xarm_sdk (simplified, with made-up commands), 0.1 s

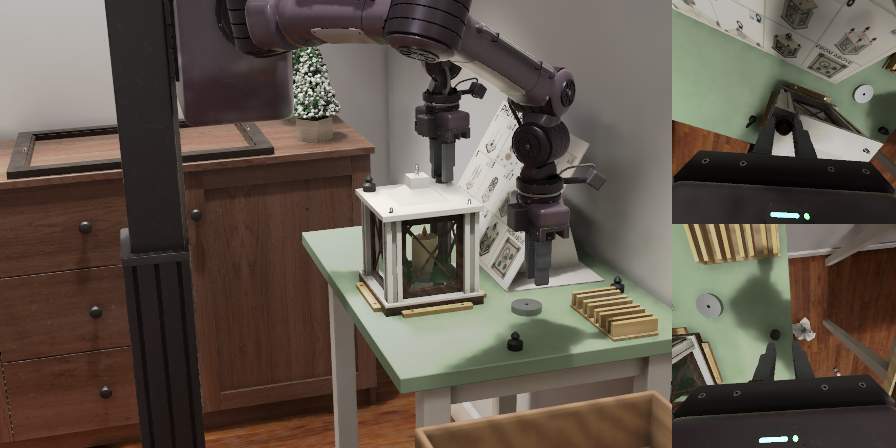R 455 -338 132, 0 1 -100, 2 -100 0, 22. L 423 28 200, 0 0 -100, 29 -96 0, 23. Base. Camera -124 -1646 682, 19 93 -31, 98 -21 -4
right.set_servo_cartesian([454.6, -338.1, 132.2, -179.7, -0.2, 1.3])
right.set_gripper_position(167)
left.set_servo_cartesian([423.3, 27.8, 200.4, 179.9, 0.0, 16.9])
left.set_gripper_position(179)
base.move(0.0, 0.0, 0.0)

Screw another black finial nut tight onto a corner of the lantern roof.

right.set_servo_cartesian([454.7, -338.0, 132.2, -179.7, -0.2, 1.3])
left.set_servo_cartesian([423.1, 27.5, 200.9, 180.0, 0.0, 12.0])
left.set_gripper_position(99)
base.move(0.0, -0.1, 0.0)
